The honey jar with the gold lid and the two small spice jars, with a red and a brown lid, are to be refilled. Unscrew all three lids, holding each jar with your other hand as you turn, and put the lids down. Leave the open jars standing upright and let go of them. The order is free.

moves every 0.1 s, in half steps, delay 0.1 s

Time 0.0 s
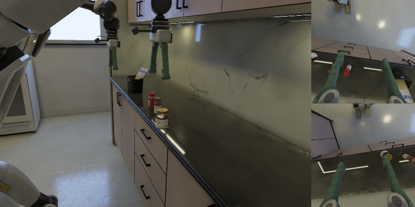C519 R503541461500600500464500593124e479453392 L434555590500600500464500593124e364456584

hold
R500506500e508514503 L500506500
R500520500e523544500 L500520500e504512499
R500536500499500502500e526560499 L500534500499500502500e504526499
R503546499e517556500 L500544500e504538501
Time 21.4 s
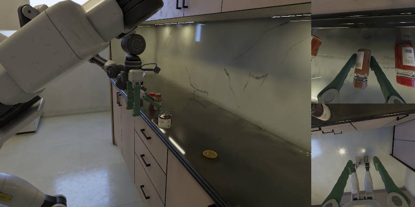C519 R479576453500600500540500408067e487483381 L508607562582557509489500599040e386530596

R497500509500520500500 L489498471
R495500515500540500500e492492516 L479496444500506500500
R495500520500560500500e486486521 L470496422500512500500
R495500521500576500500e492496523 L462496402500520500500
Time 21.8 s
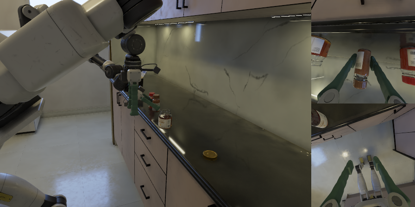C519 R478576456500600500511500401067e486482385 L504606551582557505494500600040e388530596

R493500521500586500500e501508522 L459496386500528500500
R494500523500590500500e504514525 L459494382500534500500
R494500523500590500500e503514527 L461494382499536502500
R493500525500590500500e501514526 L461496382499534502500
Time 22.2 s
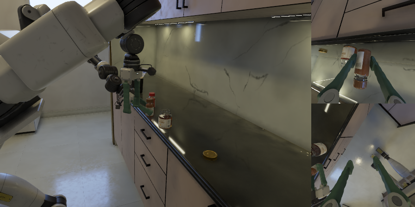C519 R477576460500600500454500411067e486483388 L496605528581557489514500599040e389530595

R493500525500590500500e501514528 L459496382500534500500
R494500523500588500500e491498525 L460496384498534499500
R494500523500586500500e488492523 L462494385498536499500
R495500521500586500500e495502521 L462494385500538500500
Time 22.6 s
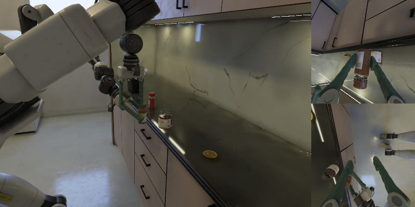C519 R476576466500600500408500460067e485485394 L487604502576557468539500592040e395530593

R495500520500588500500e499510521 L462496385499540502500
R496500518500582500500e490494518 L468498393499536502500
R496502518500570500500e476474513 L471498407500530500500
R495500515501550498500e480478510 L478496435498520499500
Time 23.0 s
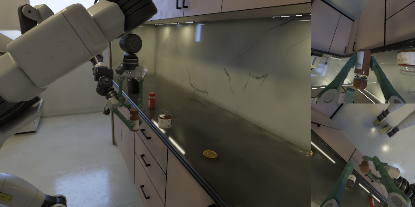C519 R475576470500600500403500523067e484485399 L479604478564558449563500578040e405530587

R496498511500530500500 L486496461498510499500
R498500506502514501500 L494498481500504500500
hold
R500500500500500500500
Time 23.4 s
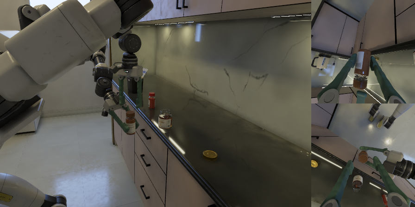C519 R474577472500600500409500542067e481483401 L476603470560557444568500573040e411530583

hold
hold
R500518500
R501536498
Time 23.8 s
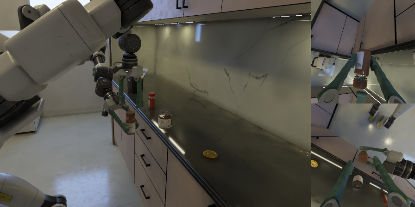C519 R474577472500600500409500542067e481483401 L476603470560557444568500573040e411530583

R501544498
R500542500500500500460
R500532500500500500460
R500518500500500500460
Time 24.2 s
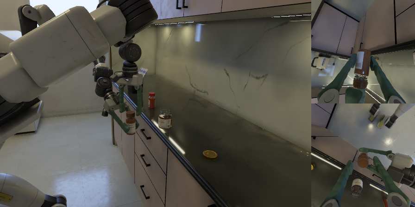C519 R474586472500600500409500542065e484488402 L476603470560557444568500573040e411530583

R500508500500500500460
R500502500500500500460
R500500500500500500490
R500500500500500500490
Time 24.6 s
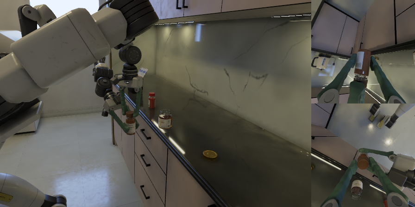C519 R474588472500600500409500542037e485490403 L476603470560557444568500573040e411530583

R500500500500500500490
hold
hold
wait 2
R500500500501478498500e494488498
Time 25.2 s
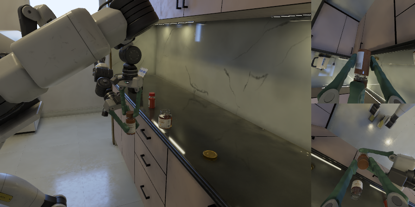C519 R474588472500600500409500542037e485490403 L476603470560557444568500573040e411530583

R500500500500452500500
R500500500500426500500
R500500500500408500500e489480496 L498500499500504500500
R500500500500402500500
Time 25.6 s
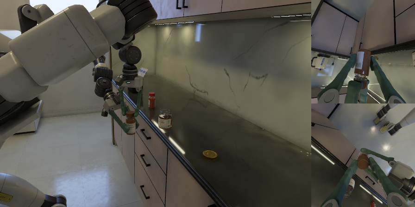C519 R474588472500600500401500511037e484487403 L476603470560557445567500574040e411530583

R500498500500400500500e483476500 L500498500
R500498500500400500500 L500498500500502500500
R500500500500402500500e483476500
R500500500500402500500 L500500500501500498500
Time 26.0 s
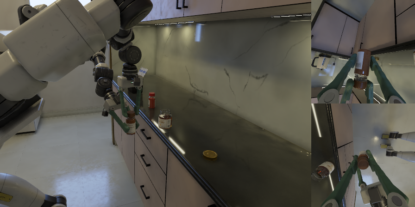C519 R474587472500600500421500439037e480482403 L476603470559558444569501573040e411530583

R500500500500400500500
R498500499500400500500e480478503
R500498500498402499500
R500498500498402499500
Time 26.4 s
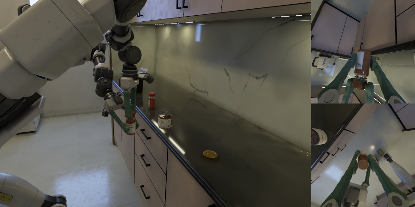C519 R474587472500600501485501401037e476477403 L476603470559557443569500573040e410531584

R500500500499402502500e477480505
R501500498497400501500
R499498497498400499500 L500498500503500499500
R498498499500402500500
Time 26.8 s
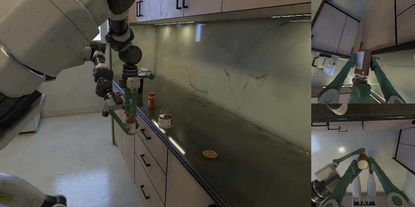C519 R474587472500600500557500418037e471473404 L476603470560557443569500573040e410531584

R501500498500404500500
R501500498498406499500e492494506
R500500500498406499500e499500504
R500500500498406499500e499500504
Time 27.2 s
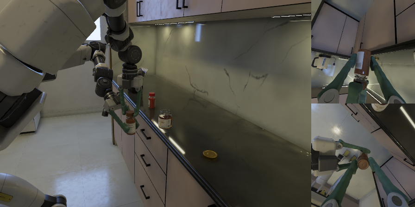C519 R474587472500600500598500478037e468470405 L476603470560557444569499573040e411530583

R500500500500406500500e499500502
R500500500500406500500e500500500
R501500498500406500500e500500500
R500500500500406500500e500500500
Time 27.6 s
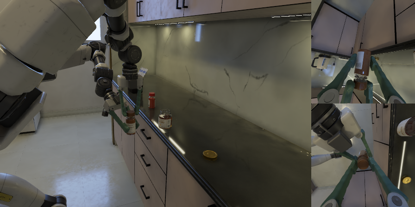C519 R474587472500600500587500548037e468470405 L476603470560557444569499573040e411530583

R500500500500406500500e500500500
R500498500500406500500e499500502
R500496500500406500500e500500500
R500492500500408500500e503502499
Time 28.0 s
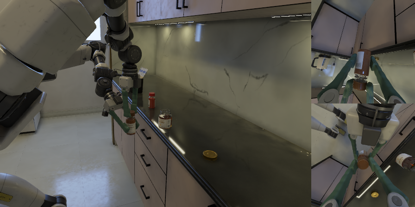C519 R474587472500600500533500594037e468470405 L476603470560557444569499573040e411530583

R500490500500420500500e503502497
R500488500500442500500e501500496
R500490500500466500500e501500498 L500500500499500502500
R500494500
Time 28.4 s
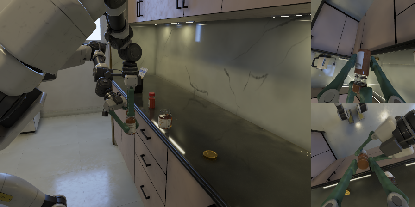C519 R474585472500600500475500597037e469470404 L476603470560557444569499573040e411530583

hold
R500500500500500500500
hold
R500494500
R500482500e502500494
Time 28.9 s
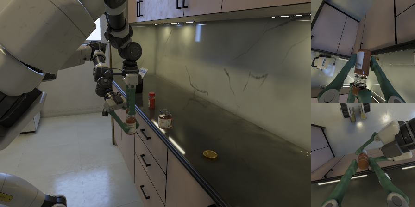C519 R474584472500600500469500595037e469470403 L476603470559558444569500573040e411530583

R506474496e507500487 L499498502
R517472489e509498482 L501500509
R537478479500506500500e522508474 L506500525500494500500
R568490463498520499500e548530460 L512502551498488499500
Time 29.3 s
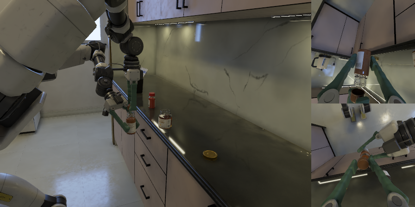C519 R477578470500600501470499595037e470469400 L477603472560558444568500573040e410530584

R593504446498534499500e560544449 L518502576500480500500
R607518438500544500500 L527504598500470500500
R611528433498548499500 L532504609500466500500
R610534435498550499500 L534502614500466500500
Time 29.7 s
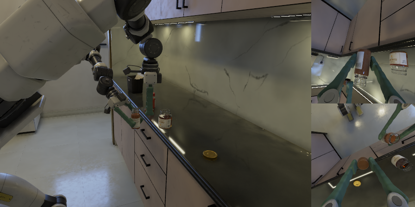C519 R498580458499600500497500600037e481477390 L482604490569557456554501584040e400530590

R609536437499548497500 L535502616500466500500e452500521
R610540435499546497500 L536504614500468500500e456506516
R610544435501544498500 L539504611503468499500e468504514
R607546436501544498500 L539504611502470501500
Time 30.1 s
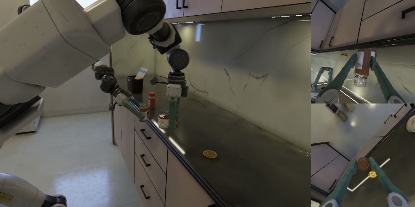C519 R522589443499600500534501594037e489486382 L490605516578557474531501595040e389531595

R607550436499544497500 L541506612500470500500
R607552438499540497500 L541508612500468500500
R604556439499532497500 L541510612500468500500
R602560440499522497500 L543510606502468501500
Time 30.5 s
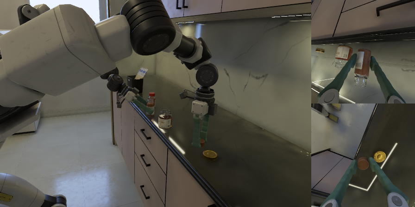C519 R546600429499600500562501579037e495497379 L499606541582557493508501600040e385530597

R588560448501512496500 L541514595502472501500
R569558461 L532518577501480498500e507516498
R547550474 L522520552501490498500
R525538490499498497500 L510518527
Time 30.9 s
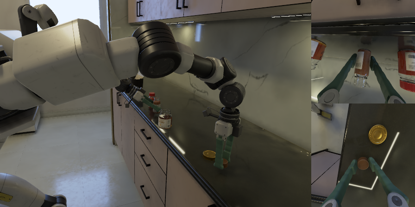C519 R563613417499600500568500573037e500511383 L507610560581557508490500600040e387532596

R509526499 L503514510
R502518501 L500510500
R500508500 L499504497
hold
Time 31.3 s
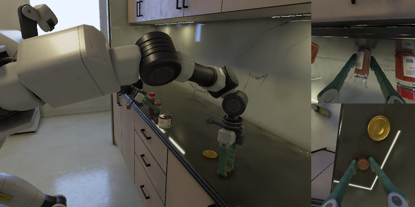C519 R565619417500600500567500574037e501516385 L508613562582557508490500599040e387534596

R499502502 L500502500
hold
hold
R500502500500500500526 L500502500500500500540
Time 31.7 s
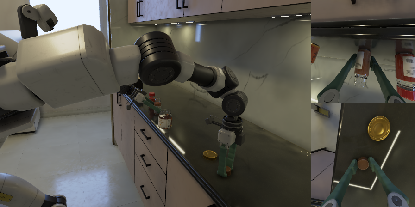C519 R565619417500600500567500574037e501516385 L508613562582557508490500599040e387534596

L500502500500500500540
L500502500500500500540
L500502500500500500540
L502500501500500500537
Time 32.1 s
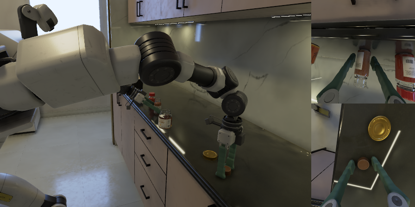C519 R565619417500600500567500574063e501516384 L508613562582557508490500599058e387534596

hold
hold
hold
R502494501 L496496499
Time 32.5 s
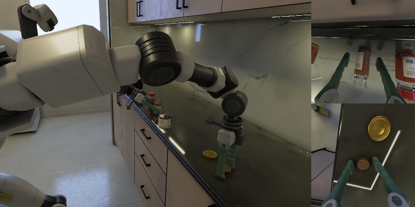C519 R565619417500600500567500574063e501516384 L508613562582557508490500599088e387534596

R502480501 L488490498
R495464502 L471482498
R483450507500502500500 L452470498
R463440515500512500500 L436460501500504500500
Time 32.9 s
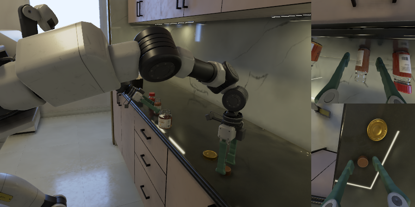C519 R565613417500600500567500574063e500514384 L504610562582557508490500599088e384533597

R438432525500526500500 L425458508500510500500
R417432537499540502500 L424464518500520500500
R405440541499552502500 L429472528499530502500
R401448541499560502503 L438480538499536502500
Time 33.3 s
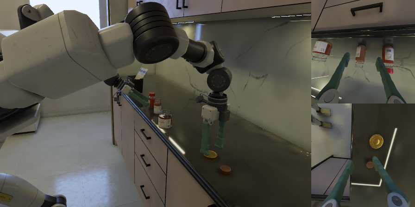C519 R550599424501600500583500556063e497502377 L488602564582557499501500600088e365530601

R401454541501560503500 L452486547500540500500
R401458541501560503500 L464492553500540500500
R398462543499558502500e489478494 L477496560500540500500
R397464545499558502500e489478507 L487498561499542502500
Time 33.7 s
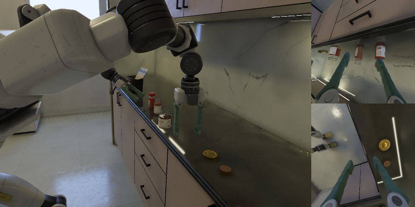C519 R528588433501600500599499513066e495495370 L478599575578557475530500595088e345532601

R400466543501558504500e492484510 L500502561499540502500
R403470540501556504500e493488514 L514506558500538500500
R408472538501556503500e493488521 L523508550500536500500
R411474537499556502500 L530510547499532502500
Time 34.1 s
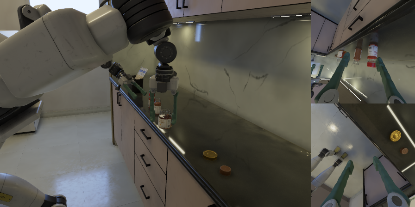C519 R506581442501600500595499470066e493491372 L478599589567557453558500582088e352530602

R413474535499558504500 L535512544499528502500
R413476535501556504500e479470529 L536514532500518500500e590498485
R419478533501552503500e465446528 L533514516501510498500e559502489
R434482524499536502500e471458524 L520508505
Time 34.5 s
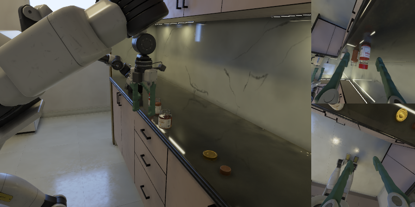C519 R487575450501600500574500433066e490487378 L486602597556557441572501569088e375529599

R457488514499518502500e486482514 L508504501
R480496508
L503502499
hold
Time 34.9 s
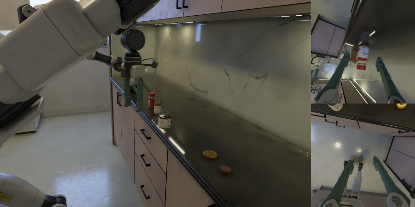C519 R479573453501600500565499424066e485481382 L488603597556557440573500568088e380530598

hold
hold
hold
L512510491
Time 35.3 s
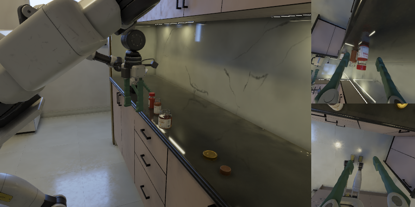C519 R479573453500600500565500424066e485481382 L488603597556557440573500569088e379530598

L522520480
L530528470
L532532464500500500475
L530530468
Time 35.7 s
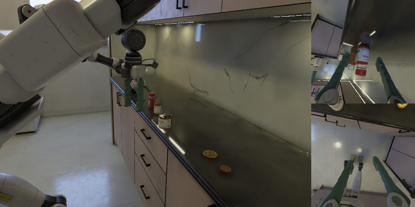C519 R479573453500600500565500424066e485481382 L493608592556557440573500569088e383532597

L524524473500500500460
L517516483500500500460
L510508491500500500460
L503504497500498500460
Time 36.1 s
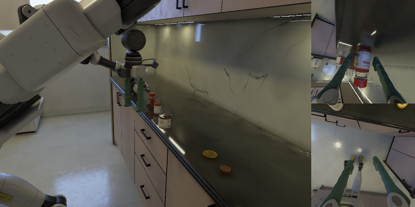C519 R479573453500600500565500424066e485481382 L498613587556557440573500568059e387535596

L500502500500498500460
L499500502500500500460
L500500500
L500498500
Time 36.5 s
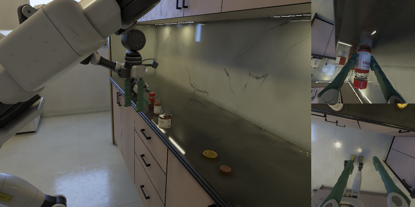C519 R479573453500600500565500424066e485481382 L498613587556557440573500569039e388535596

L500486500
L500472500
L500470500
L500474500
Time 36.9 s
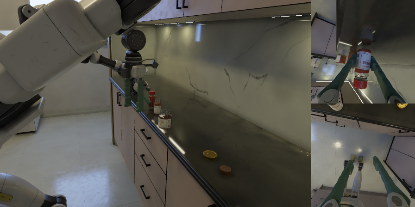C519 R479573453500600500565500424066e485481382 L498609587557557441572500569039e387534596

hold
L500496500
hold
hold
R499498502500510500500 L491498490
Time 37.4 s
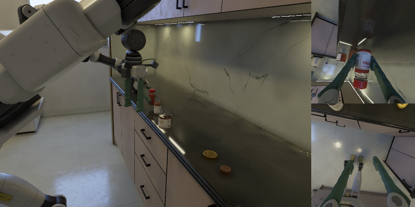C519 R479573453500600500565500424066e485481382 L498607587556557440573500569039e386532596

R498498506500522500500 L480498478
R496498511500540500500e487484506 L466500458
R495496513500558500500e486482510 L455498435
R493494514500572500500e497500514 L446498413500502500500
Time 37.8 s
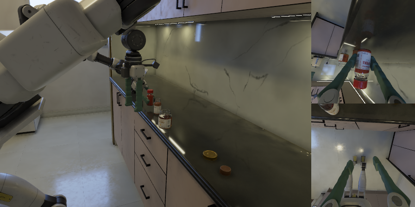C519 R479573454500600500551500414066e484480383 L494607581557557441572500569039e380530598

R494498517500580500500e503510516 L447496397
R496500518500584500500e502510518 L452496388
R495498520500586500500e492494516 L459494386
R495498520501586498500e490490518 L465494384497504501500
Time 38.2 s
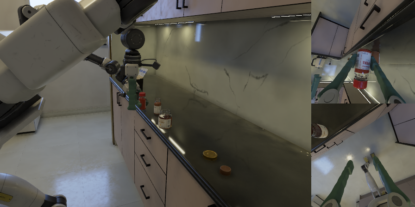C519 R478572458500600500493500400066e484480387 L483606560557557441572499569039e367528601

R493498519501584498500e498502518 L470492381
R495500520500584500500e503512520 L477492379500504500500
R497502520500586500500e493498519 L481492379
R495502520500586500500e490494518 L487490379
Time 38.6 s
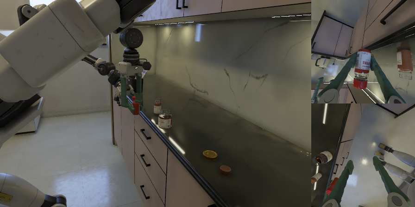C519 R477572463500600500428500431066e482480392 L475605530555558440574500567039e367527600

R493500521500586500500e498506518 L491488380
R493502519500586500500e500508519 L496490380
R498502518500584500500e492496516 L501490377500502500500
R498502516502584501500e495500515 L505488377
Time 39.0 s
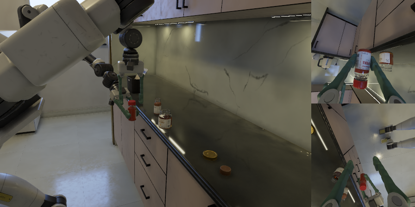C519 R475572468500600500400500490066e481480397 L474603503555558440574500567039e383526597

R497502516502584501500e499506515 L506488381498502499500
R495502515500576500500e493498514 L508488393
R497502516500566500500e491496514 L512490411500502500500
R498502512500546500500 L509492438
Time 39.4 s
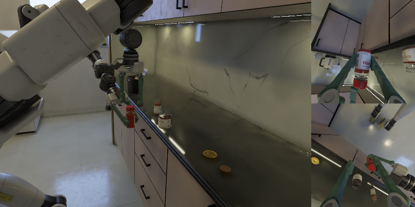C519 R475572471500600500410500543066e480480399 L475601480554557439575500566039e400524590

R497502508500526500500 L507496462
R499500504501512498500 L503496484
R499500502
hold
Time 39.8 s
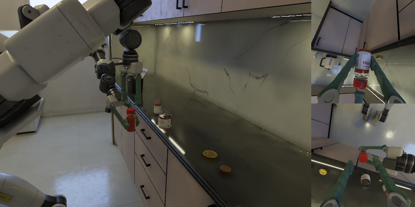C519 R474573473500600500423500564066e480481401 L477600470554558439575500566039e409523583

L500500500
R500504500
R500518500
R500532500
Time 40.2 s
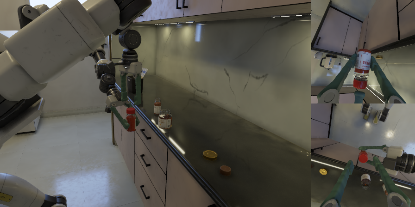C519 R474573473501600500423501564066e480481401 L477600470554557438575500566039e409523583

R500542500
R500542500500500500460
R500532500502500501460
R500518500502500501460
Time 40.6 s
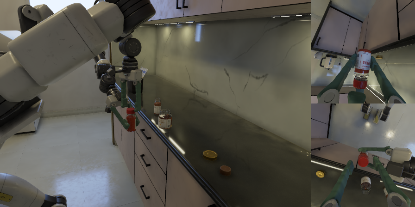C519 R474581473500600500423501564066e483486403 L477600470554557438575500566039e409523583

R500508500500500500460
R497502501500500500460
R497500501500500500490
R500500500500500500490
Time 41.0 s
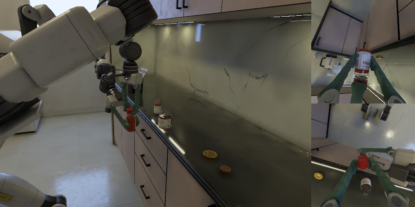C519 R474584473500600500423500564038e484488402 L477600470554557438575500566039e409523583

R500500500500500500490
hold
hold
hold
